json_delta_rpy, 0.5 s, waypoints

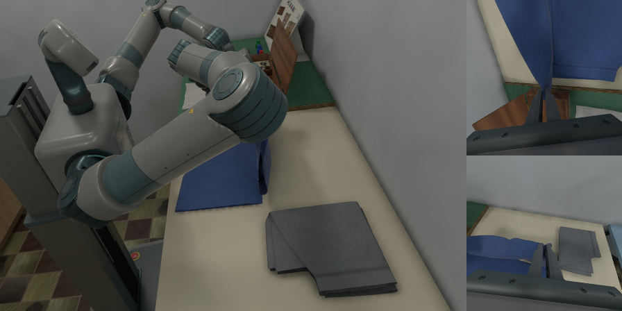R 503 -48 293, 64 -8 -77, -13 -99 0, 9. L 573 350 161, 45 11 -89, -89 12 -44, 9. Base. Camera 332 -793 810, 9 76 -64, 98 -20 -10

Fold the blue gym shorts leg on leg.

{"right": {"position": {"x": -11.3, "y": 0.5, "z": -1.0}, "rotation": {"roll": 0.0, "pitch": -0.5, "yaw": -0.1}, "grip": 0.03}, "left": {"position": {"x": -6.1, "y": 1.3, "z": -0.8}, "rotation": {"roll": 0.1, "pitch": -0.8, "yaw": 0.0}, "grip": 0.03}}
